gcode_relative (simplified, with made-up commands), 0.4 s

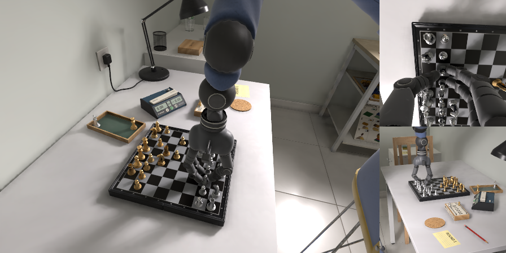R 526 -61 46, 0 -1 -100, 100 8 0, 14, tips 0 -18 177, 15 17 179, -15 19 178. Camera 442 338 532, 26 -74 -62, -93 -36 4

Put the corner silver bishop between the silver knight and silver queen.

G91 G1 X0.3 Y0.4 Z1.8 A0.0 B0.0 C0.0 S16.4
M100 (index) 0.0 0.5 -1.0
